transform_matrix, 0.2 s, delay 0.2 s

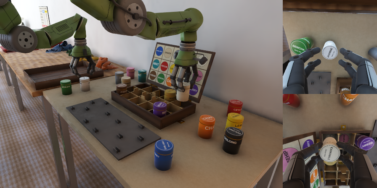R 616 -180 903, 0 0 -100, -100 2 0, 34, tips 18 -25 146, 18 25 146, -18 25 146, -18 -25 146. L 409 323 878, 0 0 -100, 100 -2 0, 50, tips 18 33 146, 18 -33 146, -18 -33 146, -18 33 146. Base. Camera -14 -642 1189, 60 70 -39, 76 -65 1
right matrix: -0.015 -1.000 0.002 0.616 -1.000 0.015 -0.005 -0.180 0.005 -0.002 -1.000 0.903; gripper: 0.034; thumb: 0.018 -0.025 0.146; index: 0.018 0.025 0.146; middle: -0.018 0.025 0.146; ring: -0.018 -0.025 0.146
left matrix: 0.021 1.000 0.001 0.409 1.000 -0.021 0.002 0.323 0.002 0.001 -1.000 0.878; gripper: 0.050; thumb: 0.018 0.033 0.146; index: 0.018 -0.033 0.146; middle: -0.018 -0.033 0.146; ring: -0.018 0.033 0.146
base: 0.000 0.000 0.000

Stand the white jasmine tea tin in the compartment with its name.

right matrix: -0.016 -1.000 0.000 0.616 -1.000 0.016 -0.004 -0.180 0.004 -0.001 -1.000 0.856; gripper: 0.020; thumb: 0.018 -0.013 0.143; index: 0.018 0.009 0.141; middle: -0.018 0.009 0.141; ring: -0.018 -0.009 0.142
left matrix: 0.021 1.000 0.001 0.409 1.000 -0.021 0.002 0.323 0.002 0.000 -1.000 0.845; gripper: 0.042; thumb: 0.018 0.029 0.146; index: 0.018 -0.028 0.146; middle: -0.018 -0.028 0.146; ring: -0.018 0.028 0.146
